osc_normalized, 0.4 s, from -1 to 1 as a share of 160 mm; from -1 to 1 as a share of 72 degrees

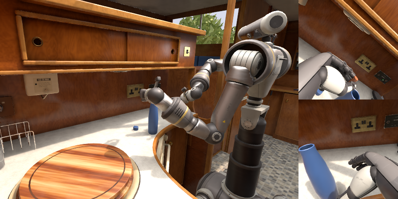R 447 237 1035, 20 72 -67, 97 -26 0, 81, tips 13 -10 103, 18 89 104, 3 90 105, -11 90 102, -24 88 86. L 454 373 1151, 42 -89 -18, -89 -44 8, 6, tips 13 -29 104, 20 -47 106, 6 -48 105, -9 -36 47, -18 -35 42. Camera -211 991 1345, 71 -66 -25, -67 -74 4

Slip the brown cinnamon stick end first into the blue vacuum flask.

[0.000, 0.000, 0.000, 0.000, 0.000, 0.000, -1.00, 0.000, 0.000, 0.000, 0.000, 0.000, 0.000, 0.000, 0.000, 0.000, 0.000, 0.000, 0.000, 0.000, 0.000, 0.000, 0.061, -0.174, 0.062, -0.036, -0.063, -0.046, 1.00, 0.000, 0.000, 0.000, 0.000, 0.000, 0.000, 0.000, 0.000, 0.000, 0.000, 0.000, 0.000, 0.000, 0.000, 0.000]
